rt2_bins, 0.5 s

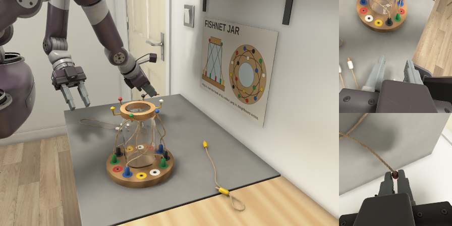R 538 137 120, 60 26 -76, -4 96 29, 12. L 270 58 140, 20 -66 -73, -96 -30 1, 38. Base. Camera 235 -812 487, 34 84 -42, 93 -37 0

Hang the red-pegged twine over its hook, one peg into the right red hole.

0 112 138 186 171 176 100 255 135 132 117 129 135 116 105 128 128 128
